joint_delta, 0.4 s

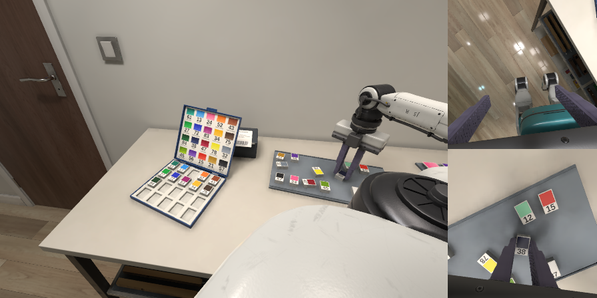R joints 91 128 -95 87 -91 86 64, 86 -710 30, -1 0 -100, -96 26 0, 25. L joints 139 32 -91 110 -42 98 -98, 288 100 318, 0 0 -100, 0 -100 0, 128. Torso joints 290. Base. Head -55 35. Camera 121 -72 477, 47 -67 -57, -82 -57 0

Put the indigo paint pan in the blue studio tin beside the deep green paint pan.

R492498549527502543523495 E500500
